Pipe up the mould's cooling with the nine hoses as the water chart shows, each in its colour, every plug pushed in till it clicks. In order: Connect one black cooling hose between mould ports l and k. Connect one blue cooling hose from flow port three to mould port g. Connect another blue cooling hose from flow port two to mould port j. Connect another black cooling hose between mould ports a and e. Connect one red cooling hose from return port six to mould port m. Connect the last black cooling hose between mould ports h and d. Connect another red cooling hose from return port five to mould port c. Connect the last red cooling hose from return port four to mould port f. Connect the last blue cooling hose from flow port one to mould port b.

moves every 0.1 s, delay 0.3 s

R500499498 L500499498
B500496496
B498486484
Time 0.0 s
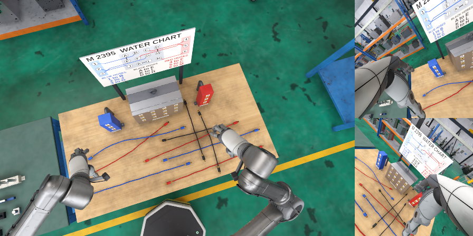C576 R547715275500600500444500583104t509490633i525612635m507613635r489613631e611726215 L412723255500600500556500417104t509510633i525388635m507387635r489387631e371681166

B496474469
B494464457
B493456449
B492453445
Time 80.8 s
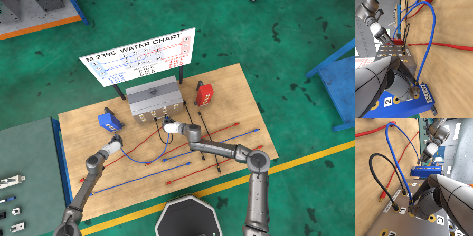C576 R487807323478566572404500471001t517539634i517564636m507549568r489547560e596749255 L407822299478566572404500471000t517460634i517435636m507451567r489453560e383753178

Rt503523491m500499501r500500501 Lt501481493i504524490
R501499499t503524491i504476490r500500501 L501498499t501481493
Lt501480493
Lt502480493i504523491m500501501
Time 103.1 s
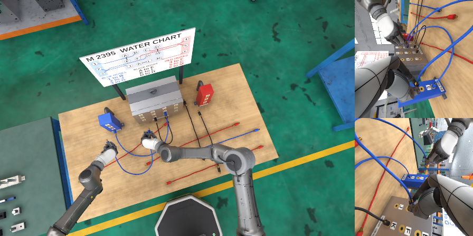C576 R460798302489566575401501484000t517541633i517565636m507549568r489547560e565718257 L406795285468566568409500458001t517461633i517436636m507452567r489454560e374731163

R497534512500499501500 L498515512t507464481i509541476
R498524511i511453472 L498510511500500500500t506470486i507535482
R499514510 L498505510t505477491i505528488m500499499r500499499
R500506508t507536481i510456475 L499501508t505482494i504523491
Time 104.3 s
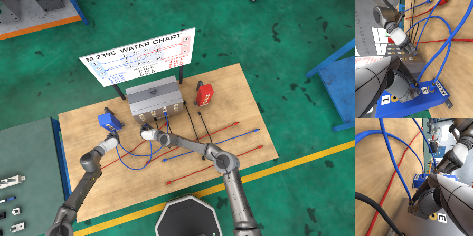C576 R453823316478566572404500471002t516538634i517564636m507549567r489547559e561753256 L406808301478566572404500470003t516463634i517437636m507451567r489453559e383735181

Rt506522493
Rt506521492
Rt506522492
Rt506521492
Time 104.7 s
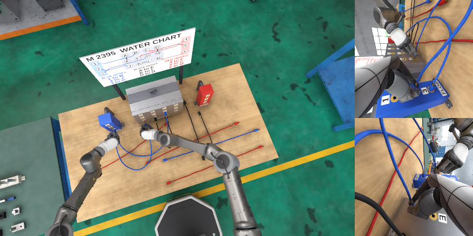C576 R453823316478566572404500471002t516538634i517564636m507548567r489547560e561753256 L406808301478566572404500470003t516463634i517437636m507451567r489453559e383735180

Rt506521492
Rt506521492
Rt506521492 L502500500
R500499500t506521492 L504501501
R499499502t506521492 L504501502
R499499503t505521492 L502500503
R499498503t506521492 L500499503500501500500
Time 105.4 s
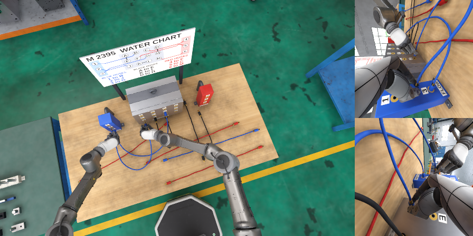C576 R453823315478566572404500471002t516538634i517564636m507548567r489547560e561753256 L406808301478566572404500470003t516463634i517437636m507451567r489453559e383735180

R500498502t506521492 L500499503t505479492i503521491r500501501
R500498501t506521492 L501498502t505479492
R501499502t506521492i504476490 L501498502t505477491i504523490
R501499502t506521492 L500499503t506473489i505528488
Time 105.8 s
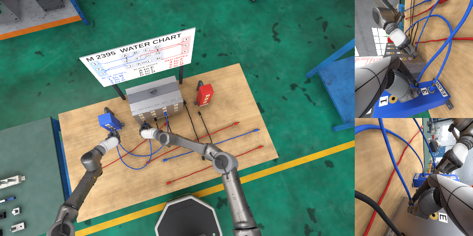C576 R452823317478566572404500471002t516538634i517564636m507548567r489547560e559754255 L406809303478566572404500471003t516463634i517437636m507451567r489453559e384736182

R501499503t506521492 L499498504t506469486i506532485
R500499503t506521492 L498498504t507465483i507535481
R501499499t506526490i504472488 L501500500t507462480i507539477
Rt506528488i505470486 L502501500t508460479i508541476
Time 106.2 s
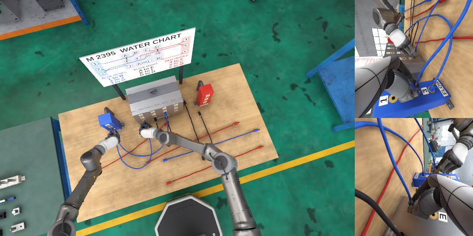C576 R452823318478566572404500471002t516538634i517564636m507548567r489547560e559755255 L406809303479566572404500471003t516462634i517437636m507451567r489454560e385736183

R501500499t507528489 L502500501t508460479
Rt507528489 Lt508461479
Rt507528488 Lt508461479
Rt507528488
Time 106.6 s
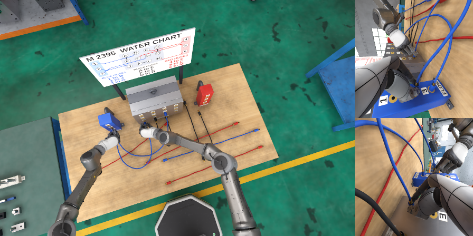C576 R452823318478566572404500471002t516538634i519563636m507548567r489547560e558755255 L406809303479566572404500471002t517461633i517437636m507451567r489454560e385736183

Rt507525490i505474488 Lt508459477i510543473
R501499500t506521492i503477490
R501499501t506521493i504477491 L501499501
R501498503t507524491i505475490 Lt508460478
